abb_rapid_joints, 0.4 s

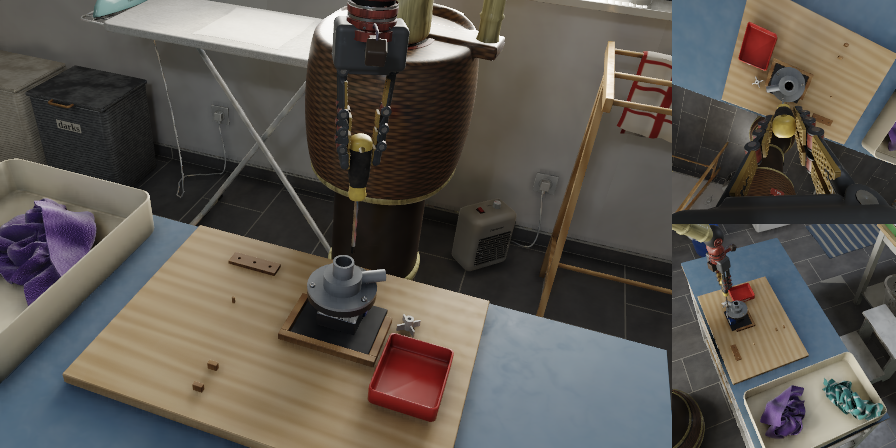R joints -17 13 21 102 -1 40 168, 556 161 315, 6 1 -100, 50 -87 2, 31. Torso joints 413. Camera 1292 458 759, -74 -33 -59, -44 90 4
MoveAbsJ [-17.2,13.0,21.4,101.8,-0.6,40.2,167.5], vmax, fine, tool0;
g_MoveTo 30.9;
Set_torso [413.3];

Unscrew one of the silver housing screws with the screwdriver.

MoveAbsJ [-17.2,14.5,22.8,101.9,-0.7,37.2,167.6], vmax, fine, tool0;
g_MoveTo 0.1;
